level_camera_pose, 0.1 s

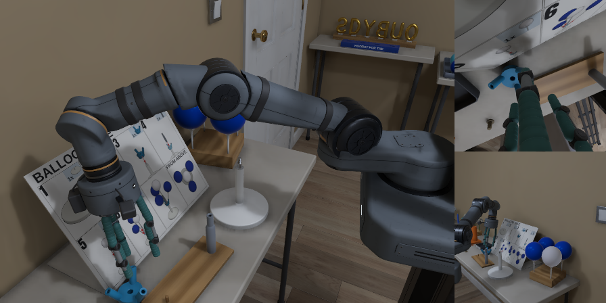R -190 571 509, 18 98 -11, 21 7 97, 63. Base. Camera 1440, 0 53 85, 100 1 0
R453643377518598489521507597063 B500500500

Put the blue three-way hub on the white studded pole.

R452643377517598489519507598058
